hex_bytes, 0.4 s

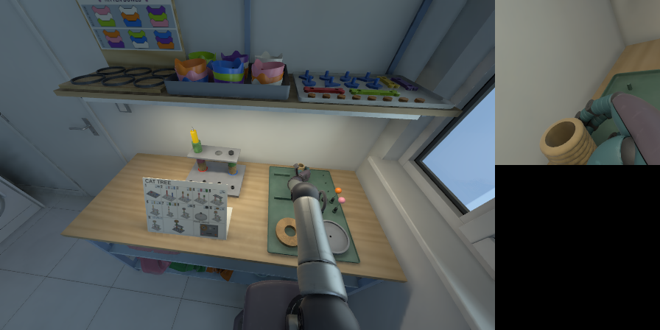R 368 813 815, -6 45 89, 99 -6 10, 43, tips 15 19 124, 23 77 125, 6 76 124, -10 40 61, -21 40 55. Base. Camera 861, 0 69 73, 100 0 0

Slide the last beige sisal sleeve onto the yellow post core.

80E7FD7FE800800800B7D7F278A83480884481880184481D8018057DC7FD80F7E0800800800
